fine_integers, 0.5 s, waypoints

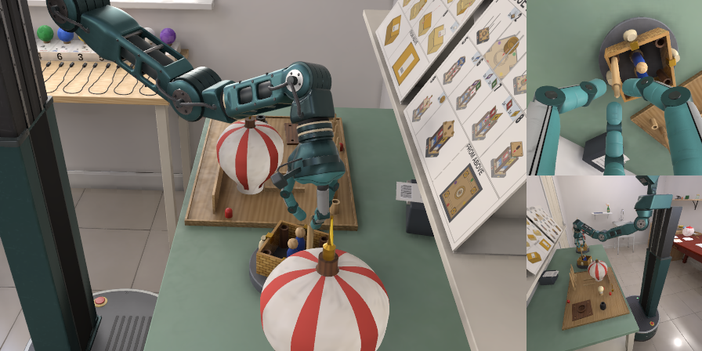R 574 -372 201, 0 3 -100, -27 96 3, 22, tips 0 -19 152, 17 10 152, -17 10 152. Base. Camera 504 -1227 838, -2 84 -54, 100 3 1
57436,-37237,20064,-4273,31092,431,2171,0,-1903,15233,1665,961,15223,-1664,961,15230,0,0,0

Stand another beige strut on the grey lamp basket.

59859,-27328,23716,-4289,31097,302,2590,0,-2103,15233,1865,1061,15223,-1864,1061,15230,0,0,1
